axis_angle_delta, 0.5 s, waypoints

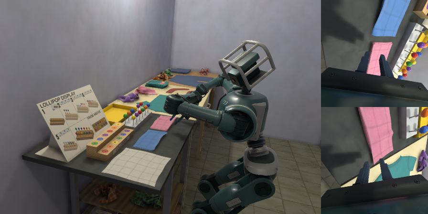R 408 -241 71, 58 0 -82, 82 -1 58, 28. L 410 -39 71, 57 -1 -82, 82 1 57, 28. Base. Camera 96 1386 659, 26 -91 -33, -95 -30 7

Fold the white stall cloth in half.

right position: 0.0 0.0 0.0; rotation: 0.34 0.94 -0.06 0.5
left position: 0.0 0.0 0.0; rotation: -0.20 0.76 0.62 0.3
base: 0.0 0.9 0.0
